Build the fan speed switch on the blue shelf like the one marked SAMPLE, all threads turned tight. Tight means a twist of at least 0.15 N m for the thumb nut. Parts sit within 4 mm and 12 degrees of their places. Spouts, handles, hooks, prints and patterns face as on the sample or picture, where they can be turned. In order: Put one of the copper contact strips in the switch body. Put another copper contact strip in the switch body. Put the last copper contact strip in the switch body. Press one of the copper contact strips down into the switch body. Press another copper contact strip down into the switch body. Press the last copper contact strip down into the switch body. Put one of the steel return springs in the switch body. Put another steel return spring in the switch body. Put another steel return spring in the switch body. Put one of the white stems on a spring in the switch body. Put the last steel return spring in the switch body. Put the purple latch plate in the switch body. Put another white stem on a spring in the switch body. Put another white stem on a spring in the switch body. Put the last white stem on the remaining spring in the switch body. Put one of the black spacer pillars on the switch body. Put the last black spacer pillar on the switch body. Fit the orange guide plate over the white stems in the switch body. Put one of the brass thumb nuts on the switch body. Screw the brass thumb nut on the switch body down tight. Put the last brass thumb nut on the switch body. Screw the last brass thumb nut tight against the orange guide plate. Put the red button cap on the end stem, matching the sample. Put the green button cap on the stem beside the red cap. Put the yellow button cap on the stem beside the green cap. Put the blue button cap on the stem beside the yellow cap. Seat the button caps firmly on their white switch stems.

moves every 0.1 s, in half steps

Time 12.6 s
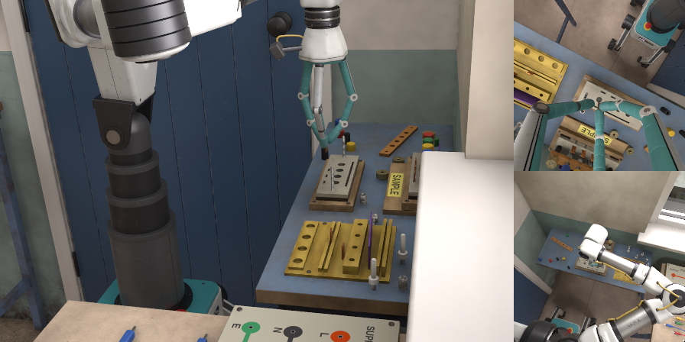C524 R524610532500600499529501596006t500484699i505503699m495503699e463538464

R510532584e559506536
R506550562500494500500e543516525
R503558538
R501560524
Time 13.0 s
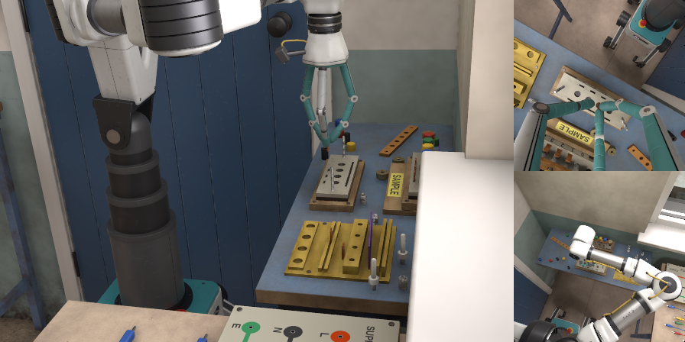C524 R526617543499600499526501597006t500484699i505503699m495503699e472539469

R500554512
R498546506
R498530504
hold
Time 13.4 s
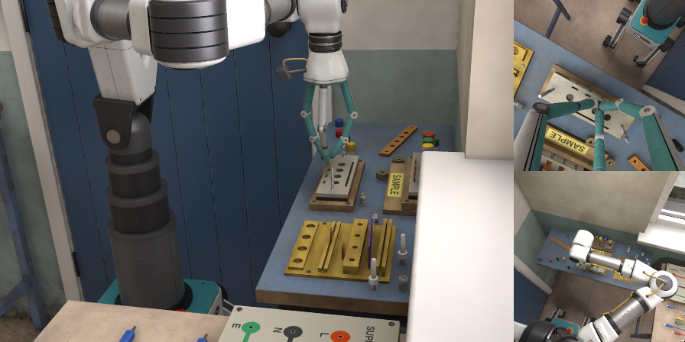C524 R526625544500600499525501597006t500484699i505503699m495503699e474544470

hold
hold
hold
R498500502500500496500
R496502504498500494500
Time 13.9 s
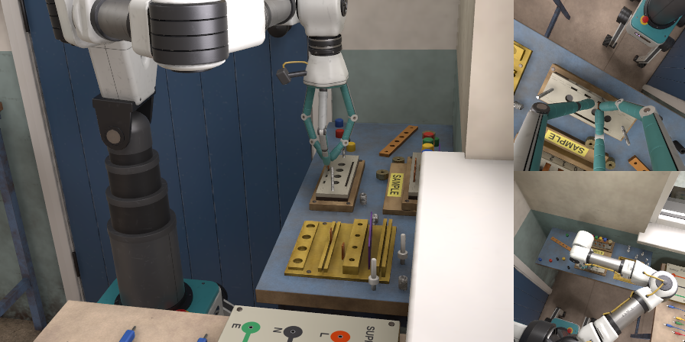C524 R526626544500600500525500597006t500484699i505503699m495503699e474544470

R496504504
R496504504498500496500
R498502502
hold
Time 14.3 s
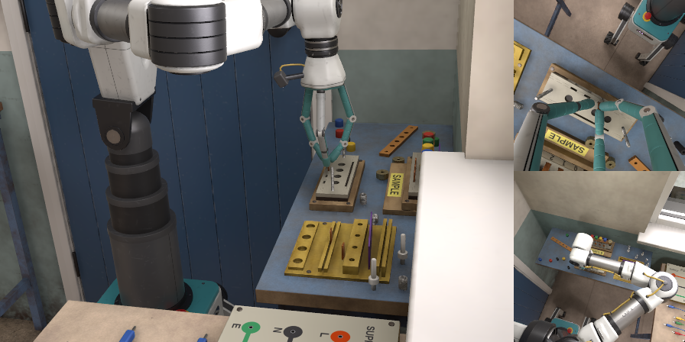C524 R526627544503600499525501597006t500484699i505503699m495503699e473545470

R500498500
R500498502
hold
R500498506
R498498506
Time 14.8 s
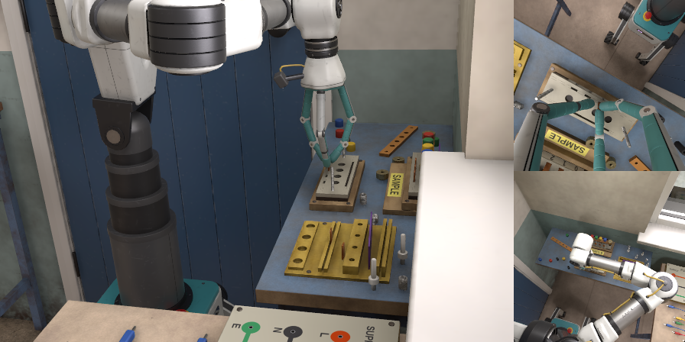C524 R526627544503600499526501597006t500484699i505503699m495503699e473545469

hold
R496498502
hold
R496498500
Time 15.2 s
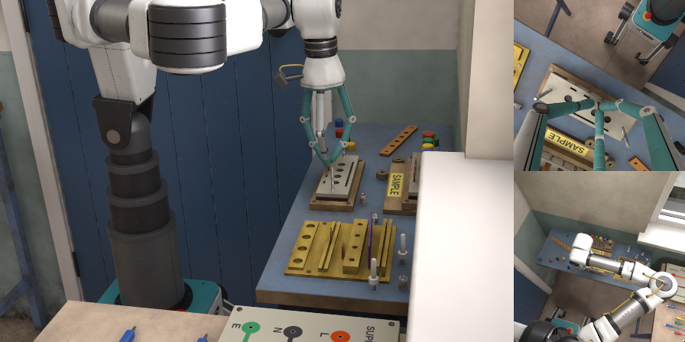C524 R526627544503600499526501597006t500484699i505504699m495504699e473545470

R498498498
R502498500
hold
R502498504
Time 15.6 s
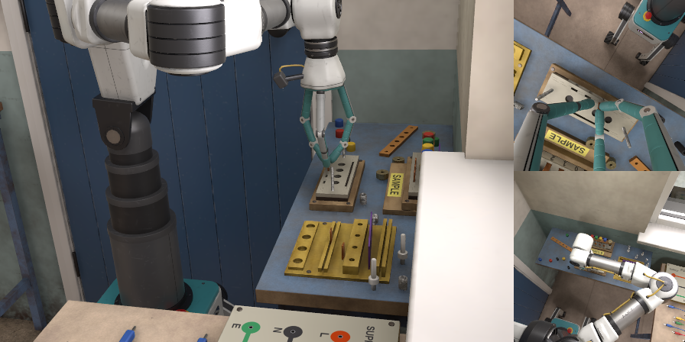C524 R526627544503600499526501597006t500484699i505504699m495504699e473545469

R500498506
R498498506
R496498506
R496498504
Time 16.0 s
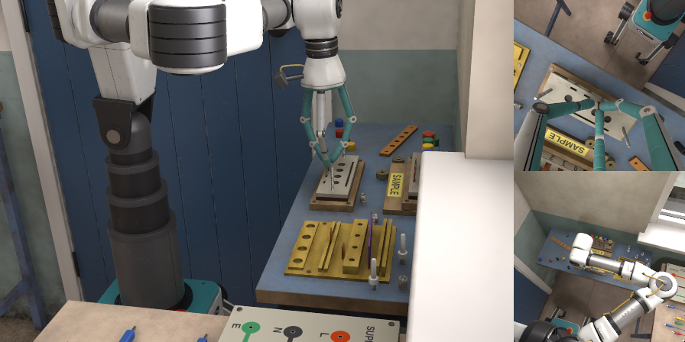C524 R526627544503600499526501597006t500484699i505504699m495504699e473545470

R496498502
R498498500
R500500500
hold
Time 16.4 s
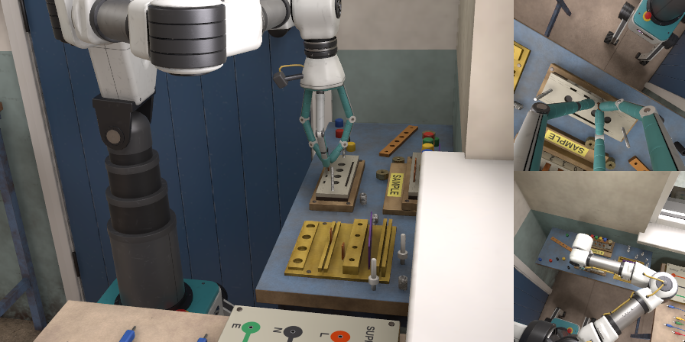C524 R526627544503600499525501597006t500484699i505504699m495504699e473545469

R500502502
hold
hold
hold
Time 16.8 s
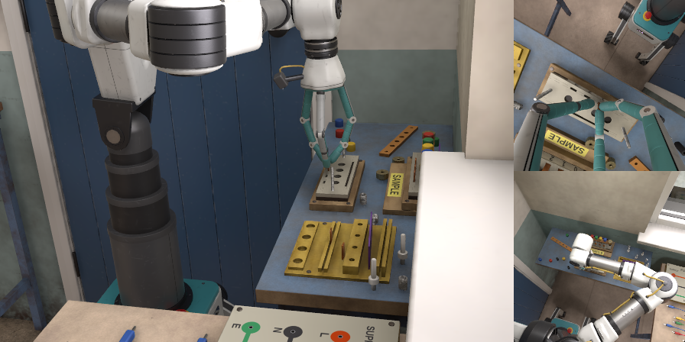C524 R526627544503600499526501597006t500484699i505503698m495504699e473546469

Ri503502499m497502499
hold
Ri503502499m497502499
Ri504503500m496503500
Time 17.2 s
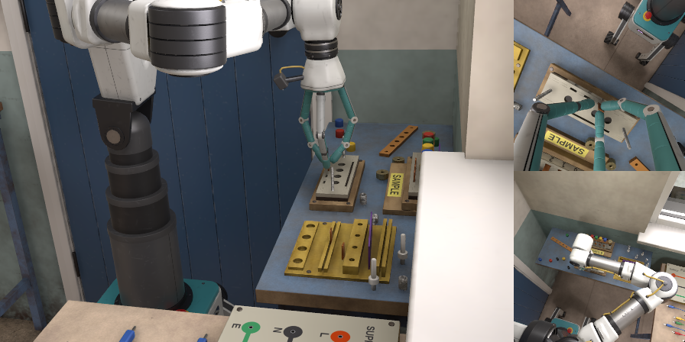C524 R526628544503600499526501597011t500484699i508505697m492505697e473546469

Ri506503501m494503501
Ri505502502m495502502
hold
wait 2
R498484502
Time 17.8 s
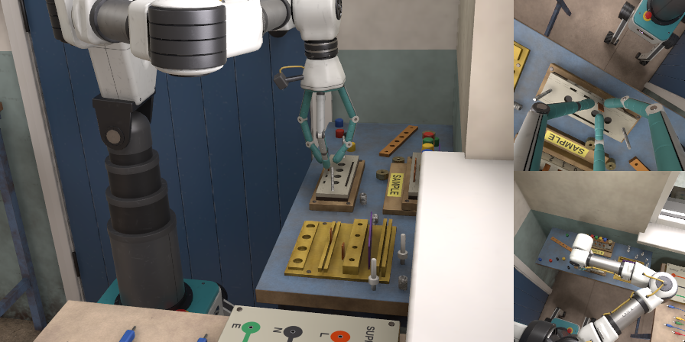C524 R526628544503600499526501597019t500484699i514508699m486508699e473546469

R498466500
R498442490
R495428474
R493432446
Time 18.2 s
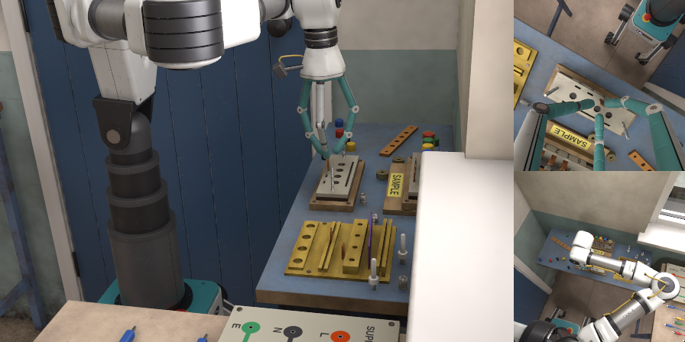C524 R526622543503600499526501597019t500484699i514508699m486508699e471542469

R490448420500500502500e431480460
R489472396e415492454
R489492380500498502500e407502454
R487506370500498502500
